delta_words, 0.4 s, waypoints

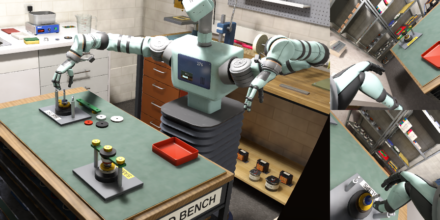R -390 618 1617, -1 100 -1, -74 -1 -67, 38, tips 13 14 104, 20 64 105, 5 65 105. L 333 485 1225, 0 100 0, 65 0 76, 81, tips 13 10 103, 18 -89 104, 3 -90 105. Camera 767, 3 40 92, 100 -7 0

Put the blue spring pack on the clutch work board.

R down 48 close 1t500500499i500501500m500500500 L right 0
